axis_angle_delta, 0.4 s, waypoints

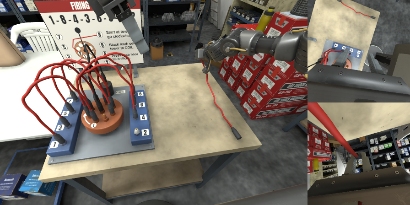R 798 -405 105, 81 -8 -58, 10 99 1, 18. L 433 -39 380, 2 -40 -91, -100 -6 0, 56. Base. Head -10 48. Camera 127 -14 512, 66 -12 -74, -18 -98 0

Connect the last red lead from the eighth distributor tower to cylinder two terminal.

right position: -5.5 2.1 14.1; rotation: 0.22 0.62 -0.76 10.0; gripper: 0.0
left position: 0.1 0.0 0.0
base: 0.0 0.0 0.0
